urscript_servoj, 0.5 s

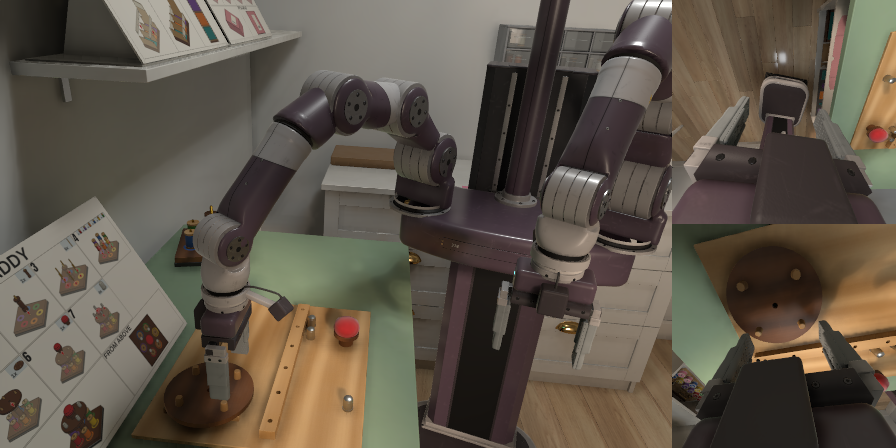R joints 23 46 23 66 -1 45 53, 513 -379 850, -1 -1 -100, -97 -26 1, 94. L joints -21 16 23 101 0 41 21, 411 55 955, 0 0 -100, 0 -100 0, 94. Torso joints 683. Base. Camera 1037 -24 1377, -86 -31 -41, -36 93 4
servoj([0.3936, 0.7969, 0.4074, 1.1512, -0.0134, 0.7897, 0.9279]) # right
rq_move(0) # right
servoj([-0.3649, 0.2785, 0.3958, 1.7555, -0.0018, 0.7114, 0.3663]) # left
rq_move(0) # left
set_torso([0.683])
set_base([0.000, 0.000, 0.0000])

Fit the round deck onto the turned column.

servoj([0.3864, 0.8252, 0.4040, 1.1286, -0.0053, 0.7802, 0.9270]) # right
servoj([-0.3645, 0.2792, 0.3956, 1.7549, -0.0008, 0.7124, 0.3650]) # left
set_base([0.000, 0.000, 0.0001])
